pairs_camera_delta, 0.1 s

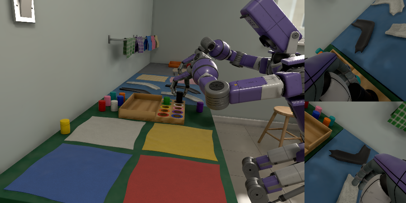R 215 -163 1398, -6 95 29, -98 -11 15, 50, tips 15 14 124, 21 79 126, 4 79 125, -12 80 122. L 151 -41 1231, -6 95 29, 89 19 -42, 28, tips 15 -26 124, 21 -69 125, 4 -68 124, -12 -64 122. Base. Camera 385, 6 -95 -29

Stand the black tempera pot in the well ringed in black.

R: position x=+0 y=+0 z=+0 grip=-1 thumb thumb_x=+0 thumb_y=+0 thumb_z=+0 index index_x=+0 index_y=+0 index_z=+0 middle middle_x=+0 middle_y=+0 middle_z=+0 ring ring_x=+0 ring_y=+0 ring_z=+0 | L: position x=+0 y=+2 z=+1 grip=-15 thumb thumb_x=+1 thumb_y=-8 thumb_z=-2 index index_x=+0 index_y=+7 index_z=-2 middle middle_x=+0 middle_y=+1 middle_z=+0 ring ring_x=+0 ring_y=+0 ring_z=+0
